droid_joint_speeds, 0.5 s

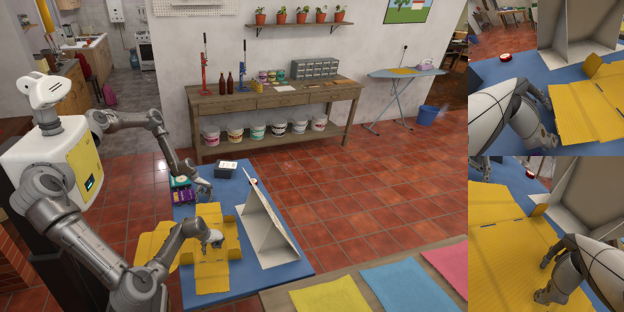R joints 41 37 -76 100 24 -56 60, 570 -72 798, -13 -2 -99, 90 42 -13, 28, tips 12 10 134, 24 64 134, 6 43 69, -11 40 64. L joints 42 64 -93 101 3 -23 125, 548 254 799, -9 -46 -88, -98 -13 17, 31, tips 12 -9 134, 25 -69 136, 6 -43 69, -11 -40 63. Torso joints 832. Base. Camera 570 -867 1821, 11 83 -54, 99 -13 0

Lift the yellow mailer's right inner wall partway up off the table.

[0.00, 0.00, 0.00, 0.00, 0.00, 0.00, 0.00, 0.70, 0.000, 0.000, 0.000, 0.000, 0.000, 0.000, 0.000, 0.000, 0.000, 0.000, 0.000, 0.000, 0.02, 0.06, 0.06, 0.15, 0.03, -0.01, 0.03, 0.71, 0.000, 0.000, 0.000, 0.000, 0.000, 0.000, 0.000, 0.000, 0.000, 0.000, 0.000, 0.000, 0.000, 0.000, 0.000, 0.000]
